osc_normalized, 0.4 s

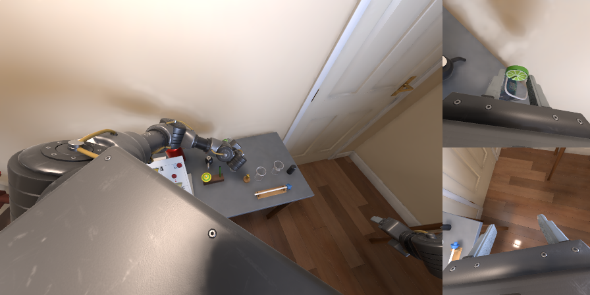R 475 -431 227, 51 -18 -84, -33 -94 0, 81. L 570 289 129, 62 62 -48, 78 -38 50, 43. Base. Head 32 54. Camera 112 39 817, 50 30 -81, 52 -85 0

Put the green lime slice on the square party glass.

[0.000, 0.000, 0.000, 0.000, 0.000, 0.000, -0.48, 0.001, 0.007, -0.108, 0.004, 0.019, 0.014, 0.24, 0.000, 0.000, 0.000, 0.000, 0.000]
